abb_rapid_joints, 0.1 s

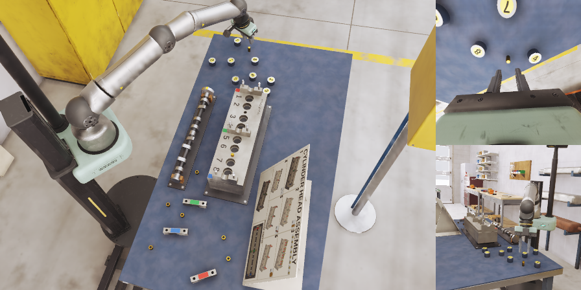R joints -5 69 1 38 0 58 -6, 820 79 77, 27 5 -96, -19 98 0, 30. Torso joints 574. Base. Camera 64 -971 1347, 23 46 -86, 83 -55 -7
MoveAbsJ [-5.1,68.9,1.0,37.9,0.5,57.6,-5.7], vmax, fine, tool0;
g_MoveTo 29.7;
Set_torso [574.2];
Set_base [0.0,0.0,0.0];

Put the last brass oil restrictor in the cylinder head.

MoveAbsJ [-5.1,70.2,1.1,38.2,0.5,55.8,-5.7], vmax, fine, tool0;
